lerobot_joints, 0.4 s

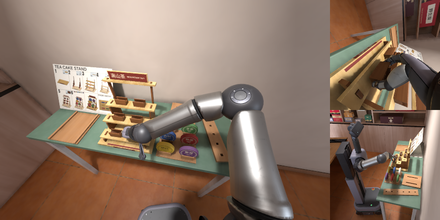R joints 120 15 59 117 -129 -38 44, 445 122 76, 47 -12 -87, 25 97 0, 54, tips 13 7 104, 20 73 105, 5 73 105, -9 37 47. Torso joints 684. Base. Head -5 45. Camera 130 -8 559, 70 -6 -71, -9 -100 0
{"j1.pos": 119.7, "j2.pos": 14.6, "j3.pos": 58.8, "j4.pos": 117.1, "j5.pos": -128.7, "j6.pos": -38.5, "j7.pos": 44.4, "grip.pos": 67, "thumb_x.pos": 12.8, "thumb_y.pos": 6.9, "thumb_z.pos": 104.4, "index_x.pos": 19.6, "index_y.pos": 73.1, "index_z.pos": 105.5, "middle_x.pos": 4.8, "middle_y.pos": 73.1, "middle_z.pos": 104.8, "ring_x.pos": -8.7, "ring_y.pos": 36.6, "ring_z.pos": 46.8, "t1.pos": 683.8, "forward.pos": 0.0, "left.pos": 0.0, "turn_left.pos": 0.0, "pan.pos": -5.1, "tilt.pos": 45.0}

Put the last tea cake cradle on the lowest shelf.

{"j1.pos": 118.5, "j2.pos": 14.5, "j3.pos": 58.4, "j4.pos": 116.9, "j5.pos": -130.4, "j6.pos": -38.7, "j7.pos": 45.1, "grip.pos": 49, "thumb_x.pos": 13.8, "thumb_y.pos": 18.8, "thumb_z.pos": 103.4, "index_x.pos": 19.6, "index_y.pos": 67.1, "index_z.pos": 105.5, "middle_x.pos": 4.7, "middle_y.pos": 67.1, "middle_z.pos": 103.8, "ring_x.pos": -8.7, "ring_y.pos": 36.6, "ring_z.pos": 46.7, "t1.pos": 683.5, "forward.pos": -0.1, "left.pos": 0.0, "turn_left.pos": 0.0, "pan.pos": -5.1, "tilt.pos": 45.0}
